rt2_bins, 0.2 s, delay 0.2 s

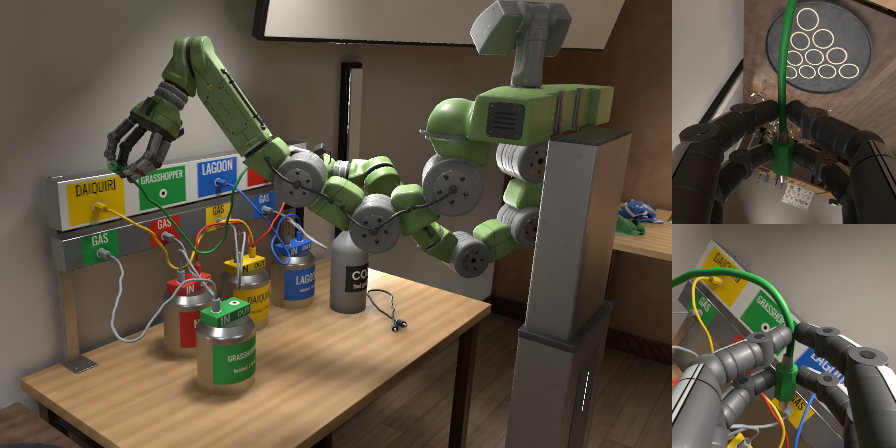R 533 218 474, 90 44 1, 33 -69 64, 0, tips 19 -2 145, 18 15 150, -18 15 147, -18 -13 146. L 553 599 519, 13 59 -80, -94 -19 -29, 2, tips 18 8 147, 18 -11 147, -18 -14 145, -18 14 145. Base. Camera -442 1276 767, 57 -77 -28, -80 -60 4

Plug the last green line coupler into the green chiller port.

0 128 128 128 128 128 128 255 128 128 128 128 128 128 128 128 128 128 128 128 128 128 128 128 128 128 255 128 128 128 128 128 128 128 128 128 128 128 128 134 131 128
